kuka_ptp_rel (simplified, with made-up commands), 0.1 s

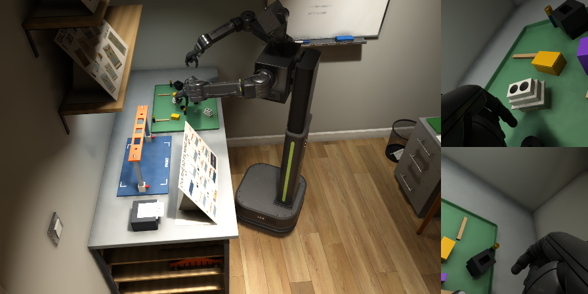R joints 99 34 -108 92 62 -60 67, 621 -129 194, 0 -3 -100, 100 2 -1, 28, tips 13 11 104, 13 67 105, 5 37 63, -9 34 56, -18 33 50. L joints 83 22 -112 84 44 -54 85, 603 65 46, 0 0 -100, -100 1 0, 28, tips 13 -12 105, 12 -67 105, 6 -37 62, -9 -34 56, -18 -33 50. Torso joints 758. Base. Camera -336 1614 1386, 29 -66 -69, -92 -39 -2

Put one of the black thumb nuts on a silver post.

R: GRIP(28.3)
L: PTP_REL {A1 -0.66, A2 -0.18, A3 -0.08, A4 -0.64, A5 -0.54, A6 0.44, A7 0.15}
L: GRIP(27.9)
